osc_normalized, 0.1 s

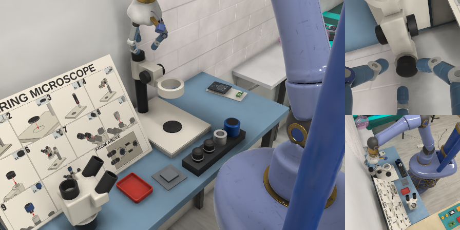R 568 131 266, 27 0 -96, 51 85 14, 45, tips 0 -31 146, 27 15 146, -27 16 146. Base. Camera -267 510 678, 70 -40 -59, -50 -86 -2

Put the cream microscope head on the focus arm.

[-0.027, 0.002, -0.001, 0.000, 0.000, 0.000, 0.25, 0.000, -0.035, -0.001, 0.028, 0.019, 0.002, -0.027, 0.013, 0.001, 0.000, 0.000, 0.000]
